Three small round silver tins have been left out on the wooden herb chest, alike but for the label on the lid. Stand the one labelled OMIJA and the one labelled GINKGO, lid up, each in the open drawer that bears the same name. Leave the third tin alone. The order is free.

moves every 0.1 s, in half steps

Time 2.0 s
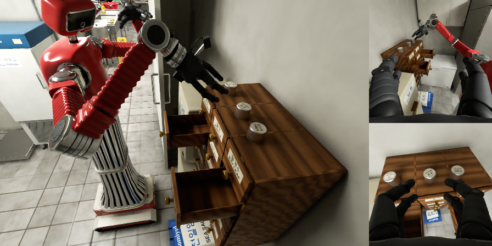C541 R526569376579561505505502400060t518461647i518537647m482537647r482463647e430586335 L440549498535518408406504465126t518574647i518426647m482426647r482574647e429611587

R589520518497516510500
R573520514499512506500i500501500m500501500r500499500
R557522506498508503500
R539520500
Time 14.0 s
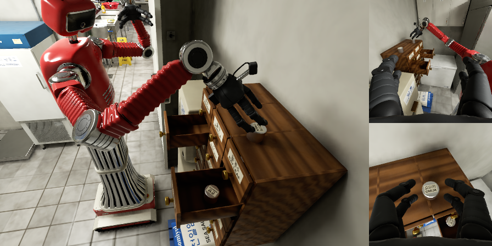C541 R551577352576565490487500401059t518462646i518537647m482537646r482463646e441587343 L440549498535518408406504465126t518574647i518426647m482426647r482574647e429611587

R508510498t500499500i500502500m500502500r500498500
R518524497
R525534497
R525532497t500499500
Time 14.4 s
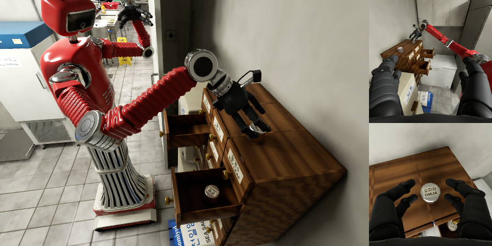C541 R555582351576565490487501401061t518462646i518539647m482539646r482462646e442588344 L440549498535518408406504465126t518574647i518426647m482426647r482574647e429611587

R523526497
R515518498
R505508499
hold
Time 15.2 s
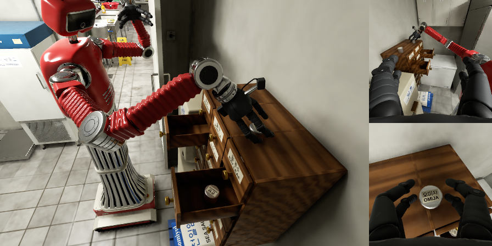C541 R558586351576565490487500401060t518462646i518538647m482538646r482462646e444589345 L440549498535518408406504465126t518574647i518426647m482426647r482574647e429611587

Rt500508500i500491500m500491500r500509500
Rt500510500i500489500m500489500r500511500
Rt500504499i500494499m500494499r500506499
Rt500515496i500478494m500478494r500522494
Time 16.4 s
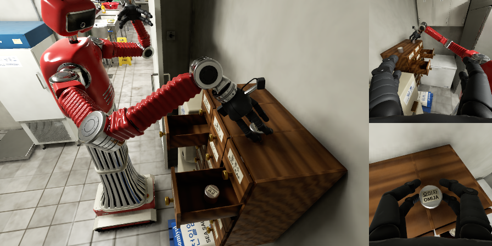C541 R558586351576565490487500401036t518474646i518526646m482530647r482471647e444589345 L439549498535518408406504465126t518574647i518426647m482426647r482574647e429611587

R496482500r500504500
R487468502t500499500m500495499
R466456510498498499500r500505499
R443456522500494500500
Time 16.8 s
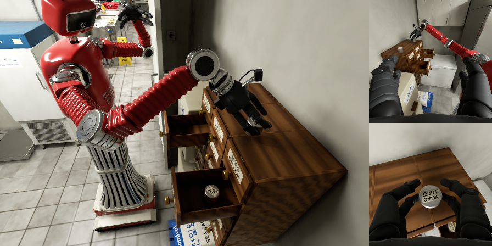C541 R554580352576564491488500401040t518472647i518528647m482529648r482470648e443588344 L440549498535518408406503465126t518574647i518426647m482426647r482574647e429611587

R423470536500492500500m500495498
R410488546500490500500m500494498r500505498
R404500552500488500500m500494498r500506498
R404504552502488501500
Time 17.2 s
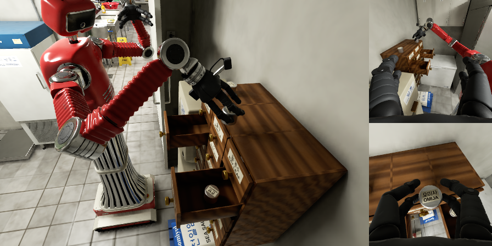C541 R535578362577564496495499400040t518472647i518528647m482529647r482470647e433589336 L440549498535518408406504465126t518574647i518426647m482426647r482574647e429611587

R406506556502488501500m500494498
R409510560501488503500r500507498
R417522565501486503500m500493498
R429536572502486501500
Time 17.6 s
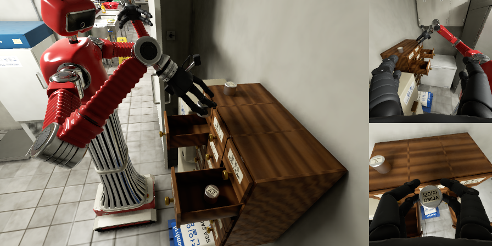C541 R518581374577564502504499400040t518472647i518528647m482529646r482471646e422589330 L439549498535518408406504465126t518574647i518426647m482426647r482574647e429611587

R445550577502488501500
R459560580501490503500r500507499
R470564578501490503500m500492499r500508499
R473562577500490500500
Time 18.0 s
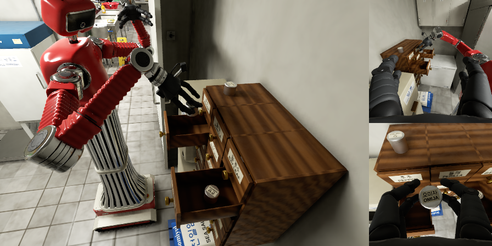C541 R510594391576565508511500401040t518472647i518528647m482529646r482471647e418591329 L440549498535518408406504465126t518574647i518426647m482426647r482574647e429611587

R473558568500492500500
R476550560502492501500
R479542550502492501500r500509498
R484532542m500491499
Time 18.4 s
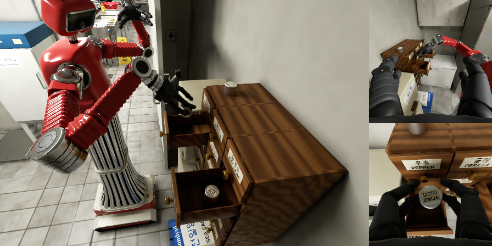C541 R505604403576564512516500401040t518472647i518528647m482529647r482471647e420593330 L439549498535518408406504465126t518574647i518426647m482426647r482574647e429611587

R489522531500496500500
R490516520m500491498r500509498
R495506509
Rm500490498r500510498
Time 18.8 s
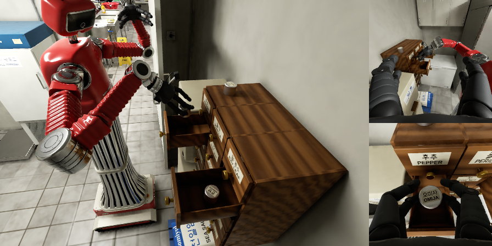C541 R504608407575564513517500401040t518472647i518528647m482529647r482471647e422594330 L439549498535518408406504465126t518574647i518426647m482426647r482574647e429611587

Rm500490498
hold
R498500499
R500512500m500490497
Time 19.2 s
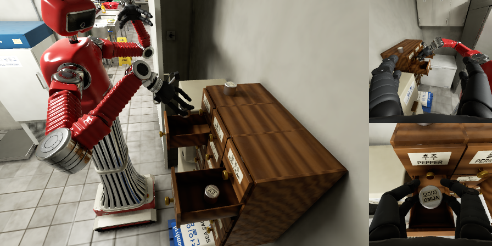C541 R504608407575564513517500401040t518472647i518528647m482529647r482471647e422594330 L440549498535518408406504465126t518574647i518426647m482426647r482574647e429611587

R503530502r500511498
R508552502
R511566502
R517572503m500489498e498508499
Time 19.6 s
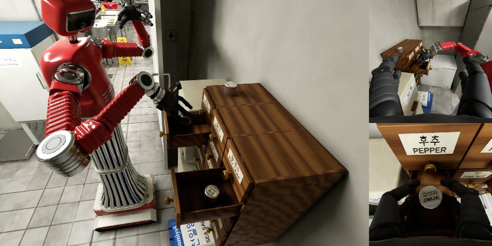C541 R506620407575565513517500401040t518472647i518528647m482529647r482471647e421597330 L440549498535518408406504465126t518574647i518426647m482426647r482574647e429611587

R521568503e503512502
R529560506m500489497r500512497
R532550505
R532544505
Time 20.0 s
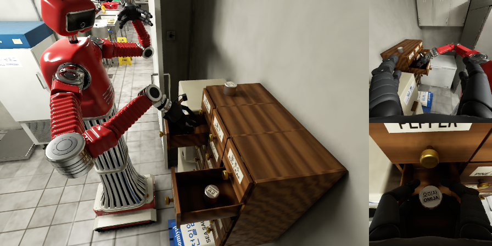C541 R513633408575565513517500401040t518472647i518528647m482529646r482471647e424600331 L440549498535518408406504465126t518574647i518426647m482426647r482574647e429611587

R526540504m500488497
R513532501
R503522502r500512497
hold
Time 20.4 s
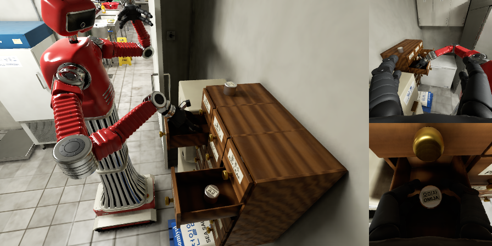C541 R516639409575564513517500401040t518472647i518528647m482529646r482471647e426603333 L439549498535518408406504465126t518574647i518426647m482426647r482574647e429611587

R497500501
Rr500513497
R498500499
Rt500498500i500502500m500489498r500511497
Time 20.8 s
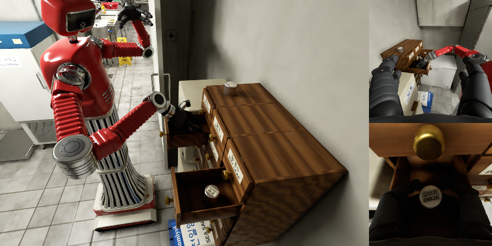C541 R516639409575564513517500401040t518472647i518528647m482529646r482471647e426603333 L439549498535518408406504465126t518574647i518426647m482426647r482574647e429611587

Rt500495500i500505500m500493498r500507497
Rt500492500i500508500m500497499r500503498
Rt500492500i500508500m500500499r500500499
Rm500501499r500499499
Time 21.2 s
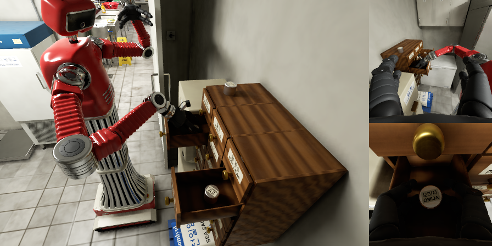C541 R516639409575564513517500401056t518464647i518535647m482530646r482470646e426603333 L440549498535518408406504465126t518574647i518426647m482426647r482574647e429611587

Rm500502500r500498500
Rm500503500r500497500
Rm500505501r500496501
Rm500506501r500495501
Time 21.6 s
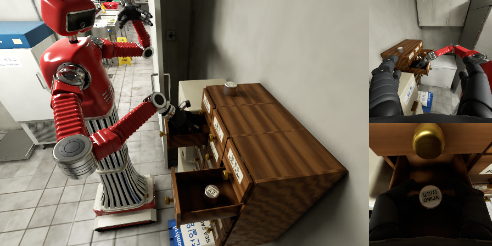C541 R516639409575564513517500401059t518462647i518537647m482534646r482467646e426603333 L440549498535518408406504465126t518574647i518426647m482426647r482574647e429611587

Rr500495501
hold
hold
R492484498
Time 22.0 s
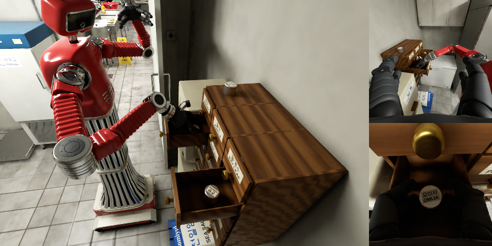C541 R516639409575564513517500401059t518462647i518537647m482537647r482463647e426603333 L439549498535518408406504465126t518574647i518426647m482426647r482574647e429611587

R483470497
R473456495
R468450495
R468440495
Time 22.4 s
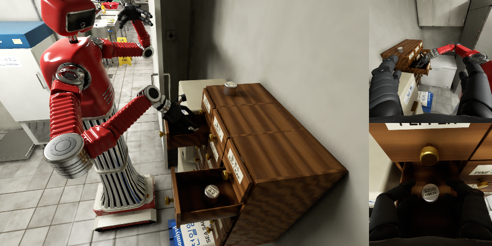C541 R510630408576564513517500401059t518462647i518537647m482537647r482463647e423600331 L439549498535518408406504465126t518574647i518426647m482426647r482574647e429611587

R468430495
R473416495
R477408496
R473406495
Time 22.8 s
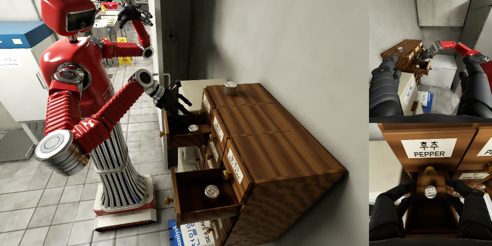C541 R506616407576564513517500401059t518462647i518537647m482537647r482463647e421596330 L439549498535518408406504465126t518574647i518426647m482426647r482574647e429611587

R464408495
R457420493
R458434492
R460446493
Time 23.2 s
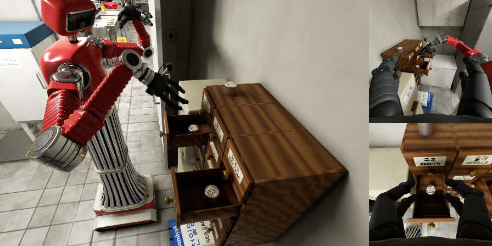C541 R497598405576564513517500401059t518462647i518537647m482537647r482463647e420591329 L439549498535518408406504465126t518574647i518426647m482426647r482574647e429611587

R468458495
R477470496
R483480497
R489488498
